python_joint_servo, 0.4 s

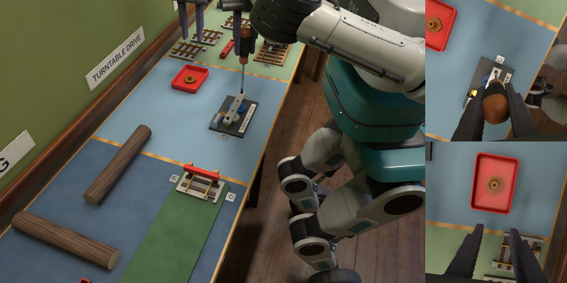R joints 115 51 -117 90 106 -83 -33, 499 -320 930, 0 0 -100, 92 -39 0, 40. L joints 110 -9 -89 81 110 -91 8, 352 -127 994, 0 0 -100, -99 -13 0, 29. Torso joints 314. Base. Camera 450 640 1455, -1 -68 -73, -100 3 -2
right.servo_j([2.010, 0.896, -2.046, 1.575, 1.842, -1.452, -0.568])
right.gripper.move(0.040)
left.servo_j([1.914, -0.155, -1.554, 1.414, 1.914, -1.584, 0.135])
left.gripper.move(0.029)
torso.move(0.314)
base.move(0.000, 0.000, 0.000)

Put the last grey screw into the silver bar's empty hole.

right.servo_j([2.008, 0.894, -2.047, 1.572, 1.842, -1.450, -0.569])
left.servo_j([1.848, -0.154, -1.500, 1.428, 1.838, -1.629, -0.766])
left.gripper.move(0.000)
base.move(0.000, 0.000, 0.001)
